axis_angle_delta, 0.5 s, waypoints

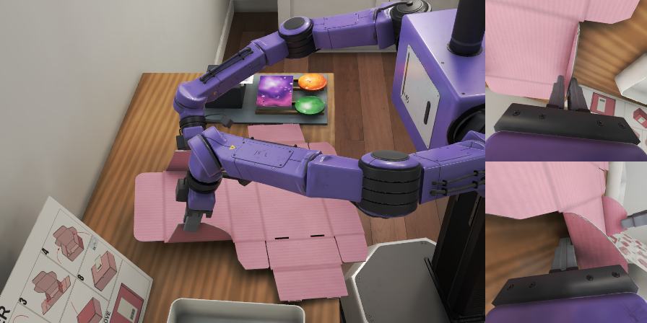R 637 -37 29, -2 82 -58, -1 58 82, 0. L 654 171 106, 31 -3 -95, -2 100 -3, 12. Base. Camera 555 937 980, -2 -73 -68, -99 9 -7

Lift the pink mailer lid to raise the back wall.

right position: 0.0 0.0 0.0; rotation: 0.20 0.98 -0.03 0.1
left position: -2.8 0.0 3.6; rotation: -0.94 0.30 -0.19 8.0
base: 0.0 0.0 0.0
